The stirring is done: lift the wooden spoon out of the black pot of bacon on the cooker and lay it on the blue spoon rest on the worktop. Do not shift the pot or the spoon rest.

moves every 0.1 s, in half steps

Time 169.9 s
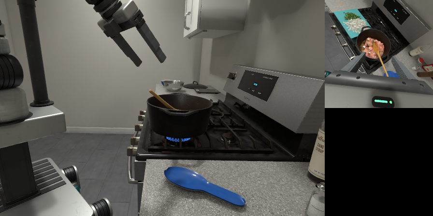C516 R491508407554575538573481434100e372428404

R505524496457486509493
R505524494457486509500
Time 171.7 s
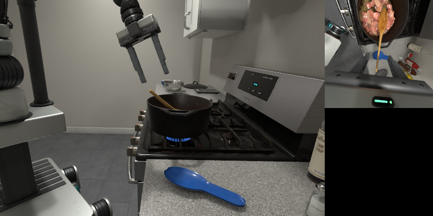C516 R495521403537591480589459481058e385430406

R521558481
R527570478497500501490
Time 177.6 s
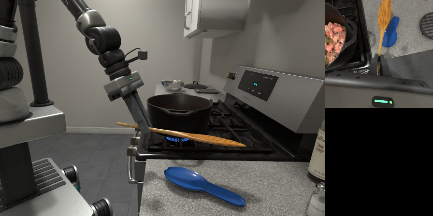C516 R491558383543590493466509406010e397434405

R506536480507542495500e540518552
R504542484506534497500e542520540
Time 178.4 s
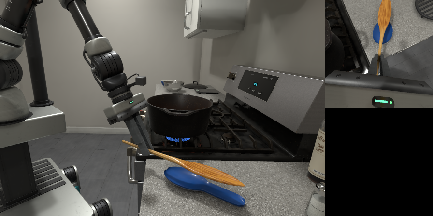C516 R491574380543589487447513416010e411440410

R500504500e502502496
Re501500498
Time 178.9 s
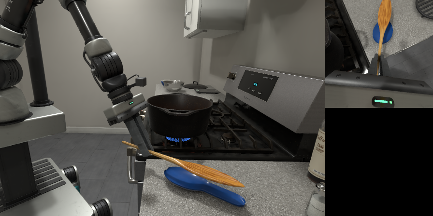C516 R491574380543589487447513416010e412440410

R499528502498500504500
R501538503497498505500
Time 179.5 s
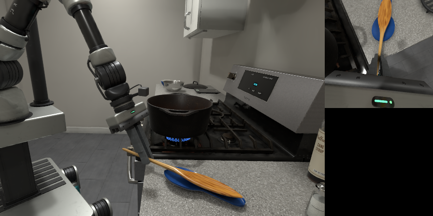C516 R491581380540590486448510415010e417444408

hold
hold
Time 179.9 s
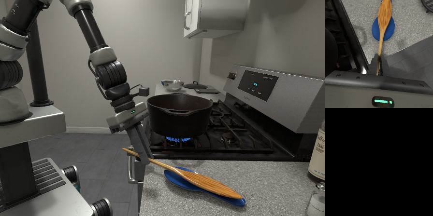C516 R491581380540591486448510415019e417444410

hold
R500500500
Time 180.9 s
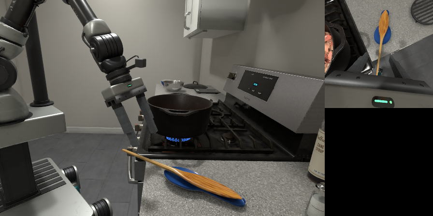C516 R489560381540591486448510415080e403438426

R497430501e467500551
R500460500
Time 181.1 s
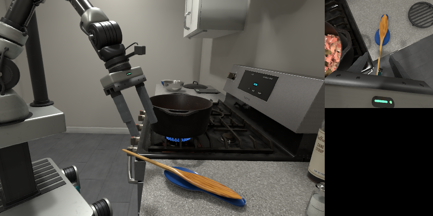C516 R489553381540591486448510415080e400438431

hold
hold
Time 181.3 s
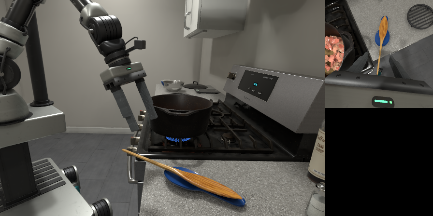C516 R489550381540591486448510415080e399438432

hold
hold
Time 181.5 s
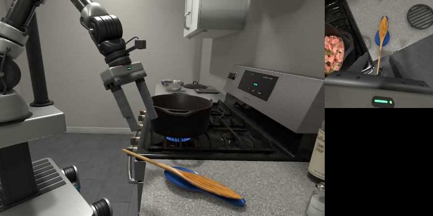C516 R489550381540591486448510415080e399438433

hold
hold
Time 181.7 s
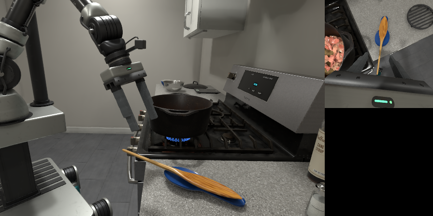C516 R489550381540591486448510415080e399438433

hold
hold
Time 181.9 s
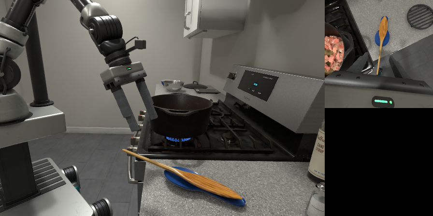C516 R489550381540591486448510415080e399438433

hold
hold
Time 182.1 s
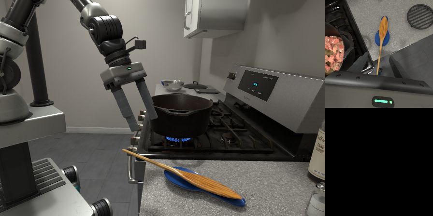C516 R489550381540591486448510415080e399438433

done
